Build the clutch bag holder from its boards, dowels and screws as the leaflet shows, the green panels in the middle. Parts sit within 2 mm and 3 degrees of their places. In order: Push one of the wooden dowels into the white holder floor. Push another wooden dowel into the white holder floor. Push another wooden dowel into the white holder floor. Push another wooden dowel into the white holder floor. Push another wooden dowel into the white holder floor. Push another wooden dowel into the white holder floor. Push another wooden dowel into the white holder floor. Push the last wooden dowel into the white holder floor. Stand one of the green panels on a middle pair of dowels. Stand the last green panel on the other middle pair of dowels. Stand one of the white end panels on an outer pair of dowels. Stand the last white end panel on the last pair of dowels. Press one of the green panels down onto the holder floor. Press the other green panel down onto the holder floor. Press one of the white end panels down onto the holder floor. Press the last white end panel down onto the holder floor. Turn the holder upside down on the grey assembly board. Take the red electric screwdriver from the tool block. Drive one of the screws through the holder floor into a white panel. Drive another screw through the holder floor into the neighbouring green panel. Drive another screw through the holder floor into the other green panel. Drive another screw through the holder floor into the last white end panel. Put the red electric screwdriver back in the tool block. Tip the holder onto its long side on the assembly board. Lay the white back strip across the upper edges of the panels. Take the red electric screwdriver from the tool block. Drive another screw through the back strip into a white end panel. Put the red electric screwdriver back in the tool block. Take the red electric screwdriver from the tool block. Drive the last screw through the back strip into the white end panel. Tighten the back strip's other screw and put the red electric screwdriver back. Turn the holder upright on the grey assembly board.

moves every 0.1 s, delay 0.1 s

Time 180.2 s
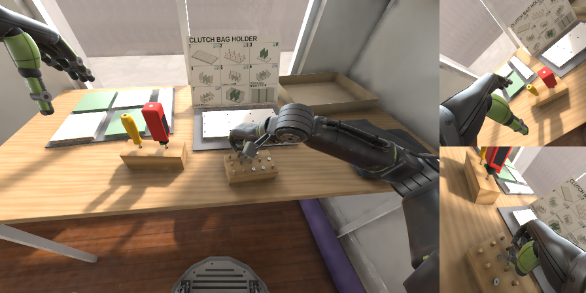C548 R519597335495600506436492576000t518536606i519554607m506543568r490540561l479540555e608572293 L434538320500600500499500400096t515512623i521394624m504394625r487393622l472396602e378527260 E500547

R512479516t501508497i501493497m500500497r500501497l500500498
R521487529500501500500m500500497l500501498e507490497
R528494539500502500500r500501498l500501498e507492496
R530499543500502500500m500501498r500501498
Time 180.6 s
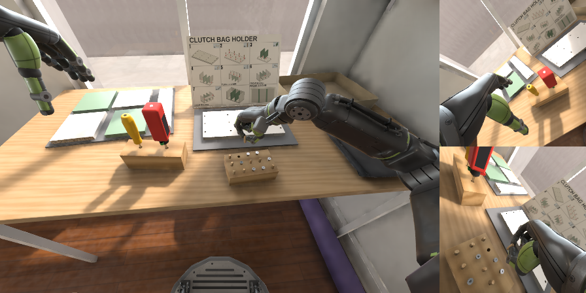C548 R527591347495600506437493577000t518536606i520554608m506543564r490541558l478541552e610568293 L434538320500600500499500400096t515512623i521394624m504394625r487393622l472396602e377527260 E500547

R530502544
R530504544501502500500
R530505543t501508496m500501499r499501499l500501499
R530505543501501500500
